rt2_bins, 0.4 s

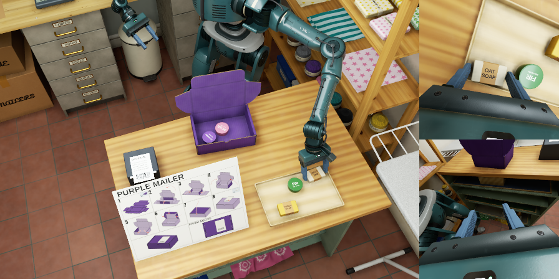R 310 -179 1017, 8 86 -50, 100 -9 1, 58. L 350 709 906, 16 31 -94, 88 -47 0, 78. Base. Camera 1210 963 2442, -40 -36 -84, -64 77 -3

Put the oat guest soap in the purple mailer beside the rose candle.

0 128 128 128 128 128 128 120 128 129 124 128 128 128 107 128 128 128
